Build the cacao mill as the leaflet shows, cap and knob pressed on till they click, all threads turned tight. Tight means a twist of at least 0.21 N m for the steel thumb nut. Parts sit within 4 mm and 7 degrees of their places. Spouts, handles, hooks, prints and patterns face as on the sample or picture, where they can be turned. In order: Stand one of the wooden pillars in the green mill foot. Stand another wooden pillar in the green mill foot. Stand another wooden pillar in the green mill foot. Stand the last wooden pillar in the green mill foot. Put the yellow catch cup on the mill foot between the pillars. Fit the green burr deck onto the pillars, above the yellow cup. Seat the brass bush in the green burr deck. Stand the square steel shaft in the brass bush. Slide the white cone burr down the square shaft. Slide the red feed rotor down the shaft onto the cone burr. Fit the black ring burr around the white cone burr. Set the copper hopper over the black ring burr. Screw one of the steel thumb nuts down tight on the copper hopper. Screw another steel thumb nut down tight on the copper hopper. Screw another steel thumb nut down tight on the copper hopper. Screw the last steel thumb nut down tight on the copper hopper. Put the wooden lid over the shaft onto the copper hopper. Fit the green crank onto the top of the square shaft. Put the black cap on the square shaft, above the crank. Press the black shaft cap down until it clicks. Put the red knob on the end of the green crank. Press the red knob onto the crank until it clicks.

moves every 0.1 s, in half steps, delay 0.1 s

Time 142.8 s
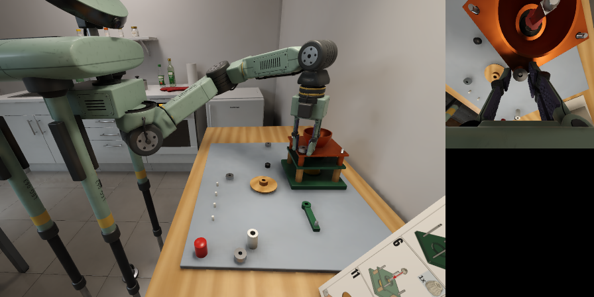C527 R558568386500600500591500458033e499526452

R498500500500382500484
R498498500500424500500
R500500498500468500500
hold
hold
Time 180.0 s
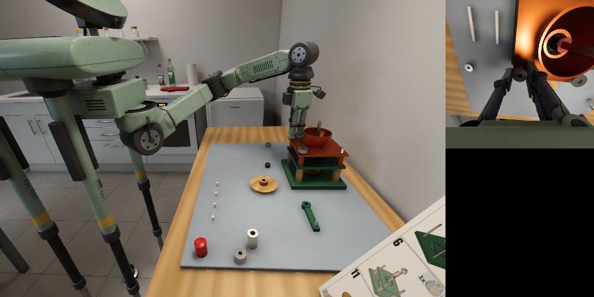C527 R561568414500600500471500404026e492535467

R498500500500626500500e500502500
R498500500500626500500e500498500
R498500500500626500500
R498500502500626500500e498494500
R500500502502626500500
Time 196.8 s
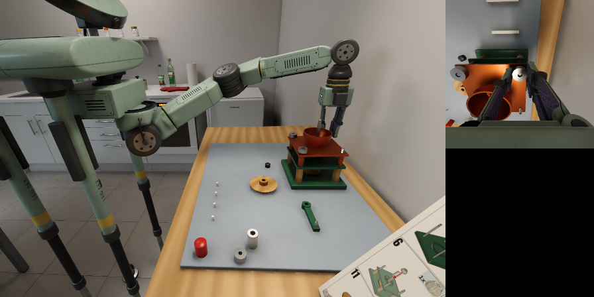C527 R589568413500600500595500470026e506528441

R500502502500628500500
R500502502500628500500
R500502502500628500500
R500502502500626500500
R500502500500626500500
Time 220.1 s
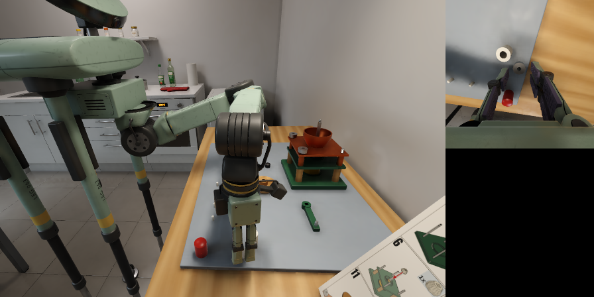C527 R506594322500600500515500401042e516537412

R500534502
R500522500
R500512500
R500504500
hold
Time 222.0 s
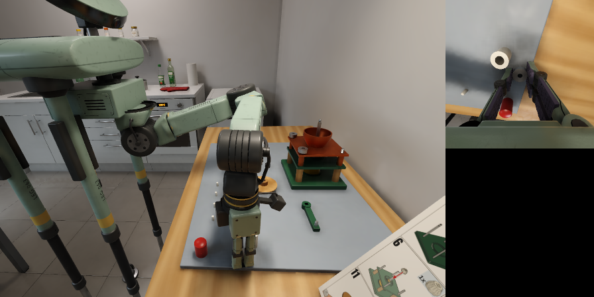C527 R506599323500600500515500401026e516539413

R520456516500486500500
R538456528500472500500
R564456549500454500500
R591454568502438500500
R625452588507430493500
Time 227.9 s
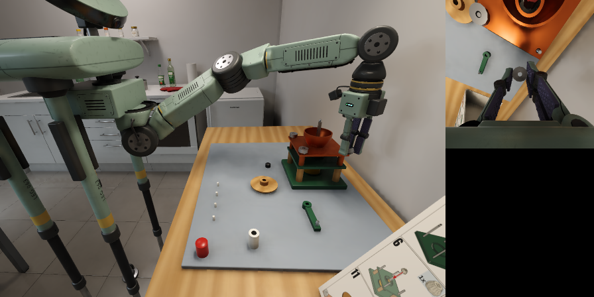C527 R582566369500600501592500540026e508519417

R475594443498524500500e525554523
R473598441498524500500e526554513
R475594445498522500500
R478586450500522500500
R486570467500514500500
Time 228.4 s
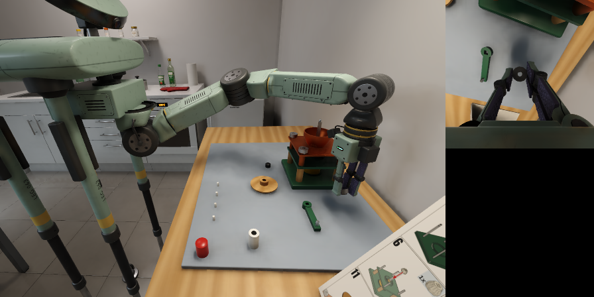C527 R576589355500600500598500520026e513531420

R490556481
R497538494
R500526500
R500512500
hold
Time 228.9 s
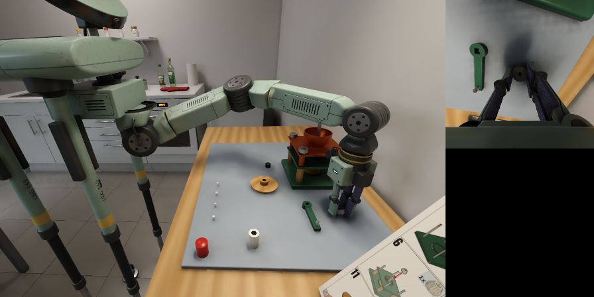C527 R575598352500600500598500518026e514535420

hold
R500504500500500502510
hold
hold
hold
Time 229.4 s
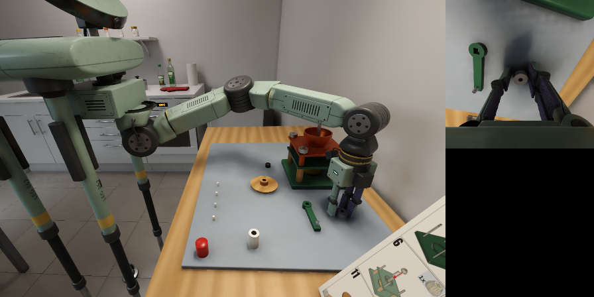C527 R575599352499600500598501518036e515535419

hold
hold
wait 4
R501500494
R501498490500500500482
R501498492
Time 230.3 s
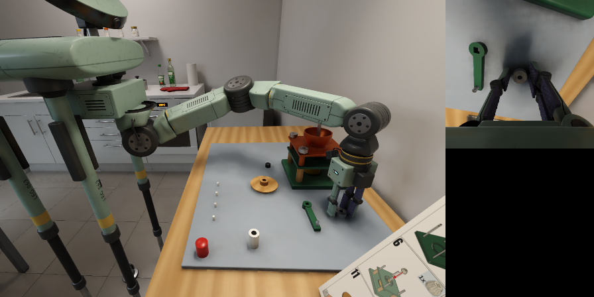C527 R575599351499600500598501518032e515535418

hold
hold
hold
hold
hold
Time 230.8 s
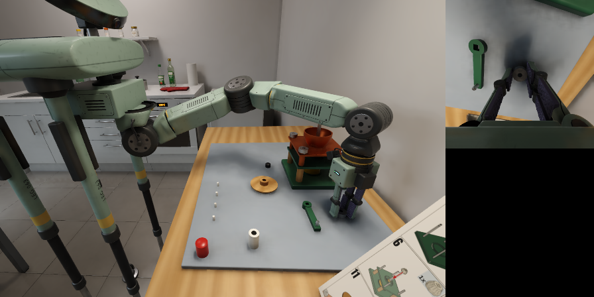C527 R575599351499600500598501518026e515535418

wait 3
R500486500
R502468504
R506442517500496498500
R512422535500488500500
R520406552500482500500
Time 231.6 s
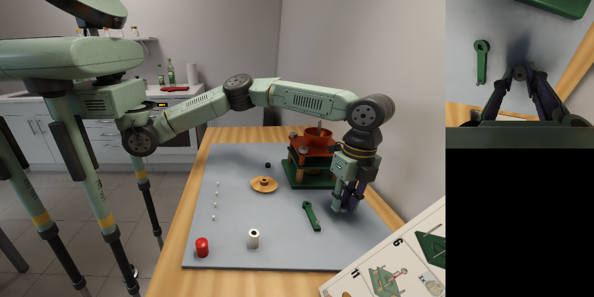C527 R576591353500600500598500520026e513531419

R524400564500478500500
R524402568502478500500
R524406566502476502500
R524422564500478502500
R524444562500480500500
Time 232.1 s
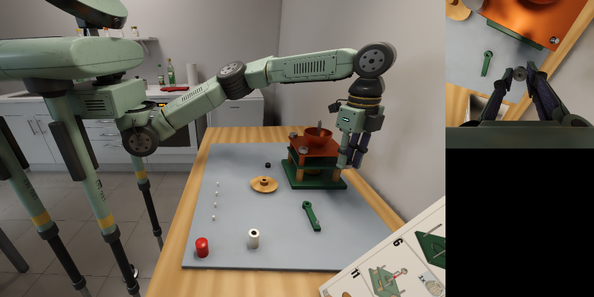C527 R582566369499600500592501539026e509523419

R524472564500480500500
R524490564502478500500
R518510546502484500500
R509518525
R503516508
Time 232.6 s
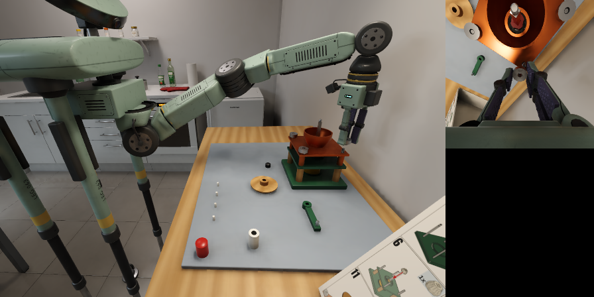C527 R587562383499600500585501553026e509523422

hold
hold
R500500500
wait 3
R502506502500492500500
R502512502500486500500
R502518502500488500500
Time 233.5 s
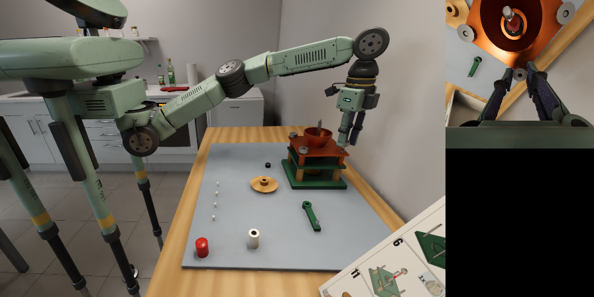C527 R588564384499600500582500557026e509524423

R502518500
R500518500
R500514500
R500508500
hold
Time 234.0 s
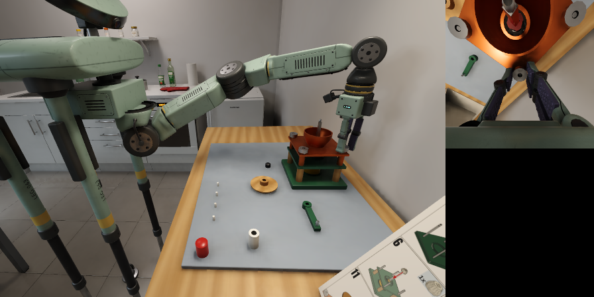C527 R588568384500600500581500559026e509525424

hold
R500504500500550500500
R500504500500600500500
R500504500500626500500
R500504500500630500500
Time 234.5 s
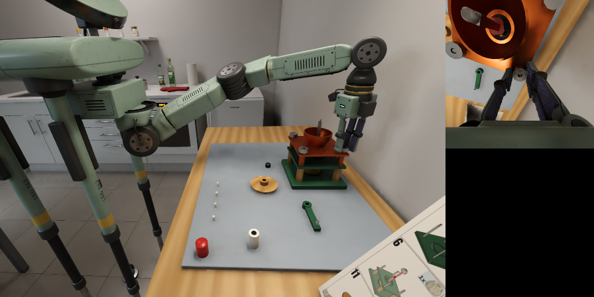C527 R588568384500600500600500508026e510526425

R500504500500626500500
R500504500500630500500
R500504500500628500500
R500504500500628500500
R500504500500628502500
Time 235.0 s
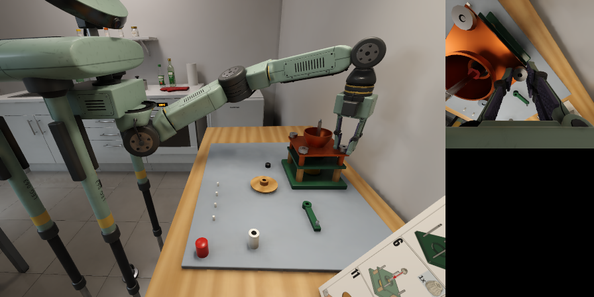C527 R588568384501600501542500409026e511529426

R500504500500632502500
R500504500500628500500
R500504500500628500500
R500504500500630502500
R500504500500628502500
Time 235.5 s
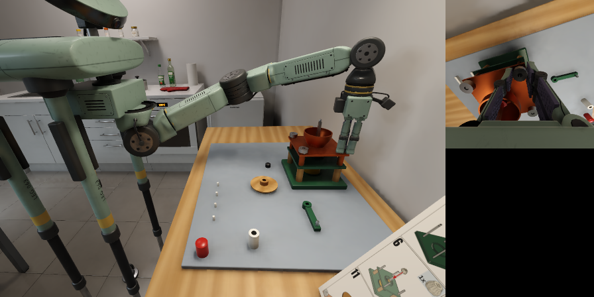C527 R588568384501600500445500417026e512531426

R498504500500626500500
R498504500500628500500
R498504500500628500500
R500504500500630500500
R500504500502626500500
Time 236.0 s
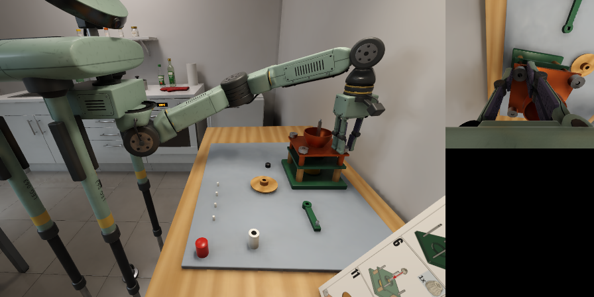C527 R588568384500600499401501512026e513533427

R500504500502628500500
R500504502500630500500
R500504502500622500510
R500504502500580500507
R500502500500532500500
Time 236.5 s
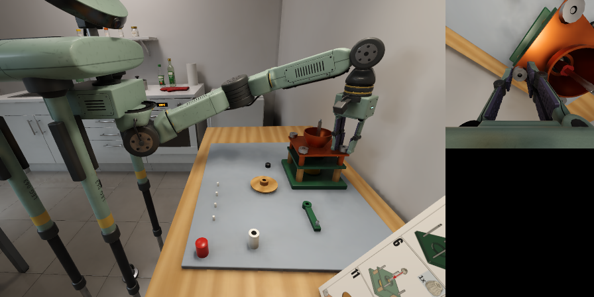C527 R588569384500600499457501590033e513535427

hold
R500500500500492500500
R500500500500450500500
R500500500500404500500
R500498500500378500500
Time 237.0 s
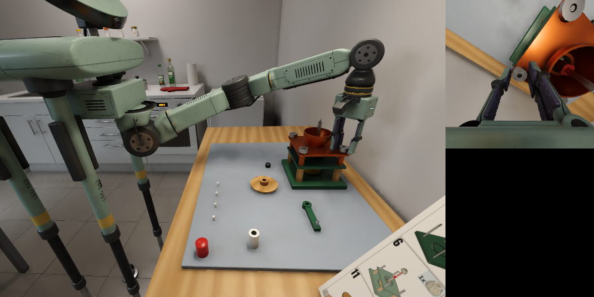C527 R588568384500600500430501572033e513534427

R500500500500376500500
R500500500500376500500
R500500500500372500500
R500500500500374500500
R500500500500372500500
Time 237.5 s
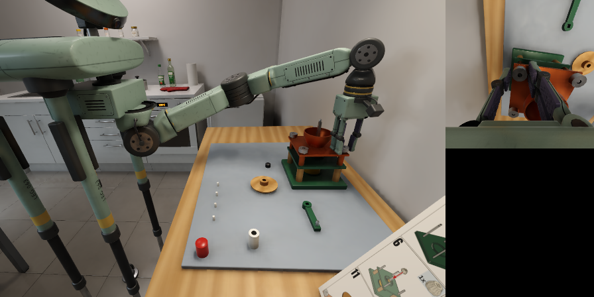C527 R588568384500600500405500470033e512533427

R500500500500374500500
R500500500500372500500
R500500500500372500500
R500500502500372500500
R500498502500372500500
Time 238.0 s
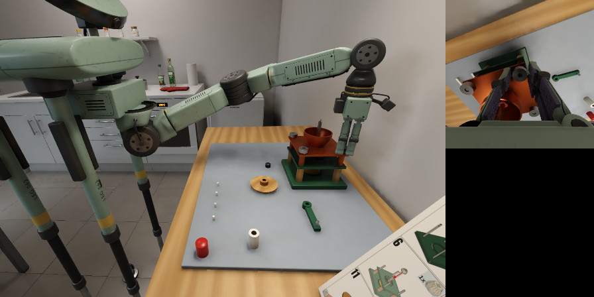C527 R588568384500600500495500400033e512531426

R500498502500372500500
R500500500500372500500
R500500500500374500500
R500500500500372500500
R498500498500372500500
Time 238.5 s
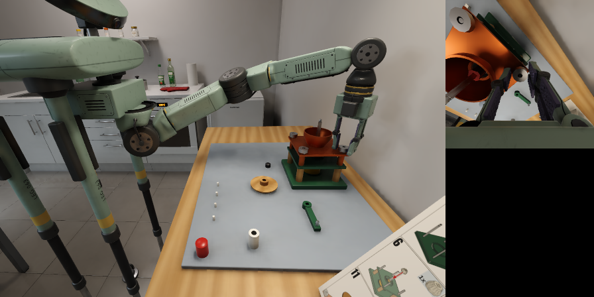C527 R588568384500600500588500452033e511529425

R498500500500374500500
R500500500500372500500
R500500500500372500500
R500500498500382500484
R500498500500424500500
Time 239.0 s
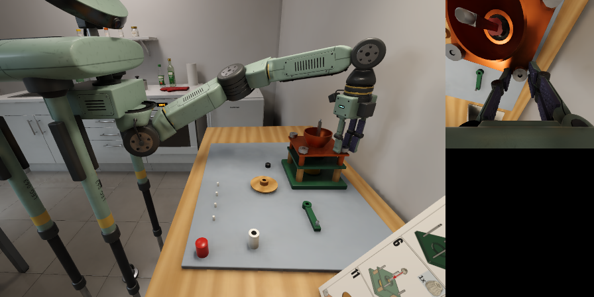C527 R588568384500600500588500547032e510526425

R500500500500468500500
R500500500
hold
hold
hold
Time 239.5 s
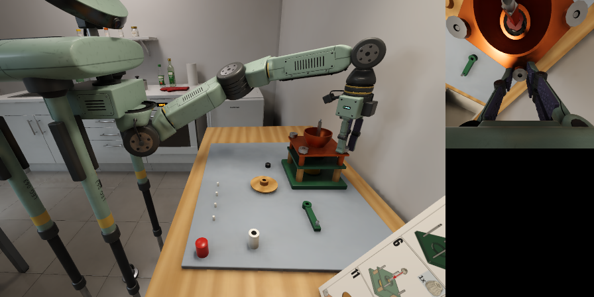C527 R588568384500600500581500559026e510526425

hold
R500500500500550500500
R500500500500600500500
R500500500500624500500
R500500500500624500500
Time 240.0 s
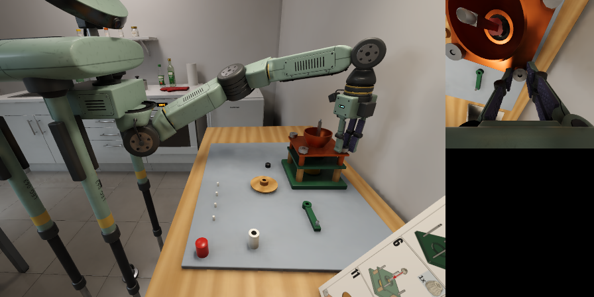C527 R588568384500600500600500507026e510527425

R500500500500626500500
R500500500500626500500
R500500500500628500500
R500500500500626500500
R500500500500628500500
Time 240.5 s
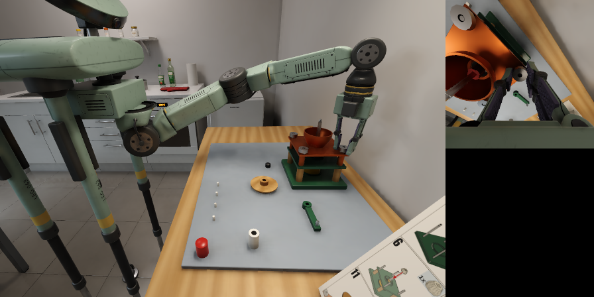C527 R588568384500600500551500414026e511530426

R500500500500628500500
R500500500500626500500
R500500500500628500500
R498500500500628500500
R498500500500628500500
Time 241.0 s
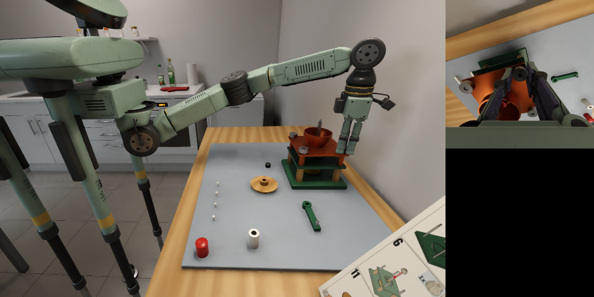C527 R588568384501600500437500423026e512532426

R498500500500628500500
R498500500500628500500
R500500500500628500500
R500500500500628500500
R500500500500626500500
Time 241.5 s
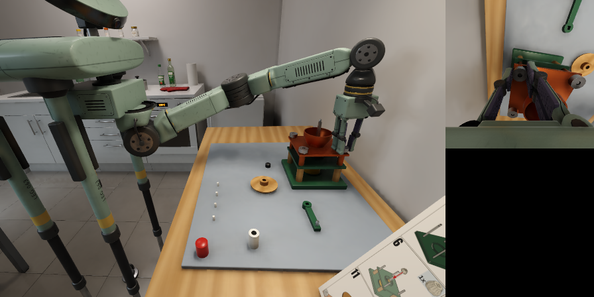C527 R588568384500600500401500512026e513534427

R498500500500626500500
R498500500500628500500
R500500502500620500510
R500500500500578500507
R500500500500532500500
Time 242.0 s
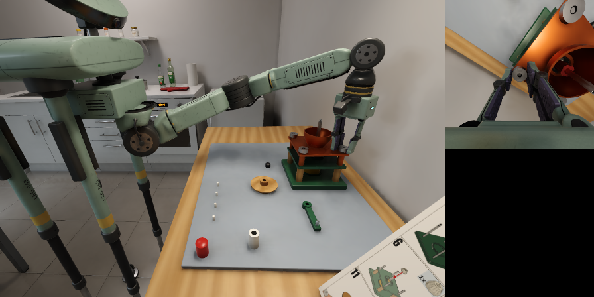C527 R588568384500600499458500591033e513535427

hold
R500500500500492500500
R500500500500450500500
R500500500500404500500
R500500500500378500500
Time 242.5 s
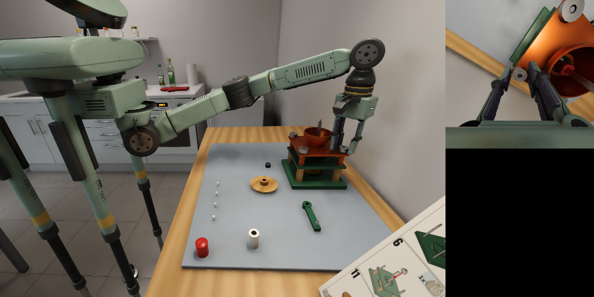C527 R588568384500600500424500565033e513535427

R500500500500376500500
R500500500500372500500
R500500500500372500500
R500500500500372500500
R500500500500372500500
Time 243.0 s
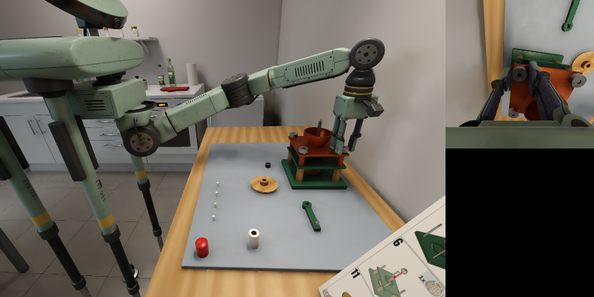C527 R588568384500600500404500471033e512533427

R500500500500372500500
R500500502500374500500
R500500500500372500500
R500500500500374500500
R500500500500374500500
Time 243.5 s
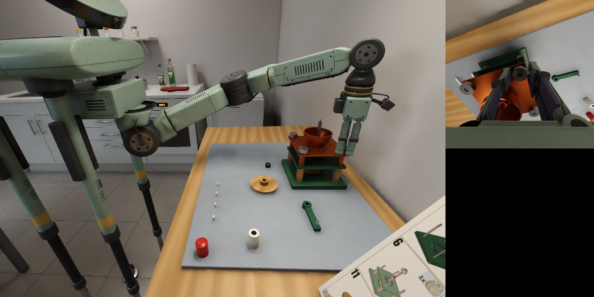C527 R588568384500600500484500401033e512531427

R500500500500372500500
R500500500500372500500
R500500500500372500500e494484497
R500500500500372500500
R498498500500372500500
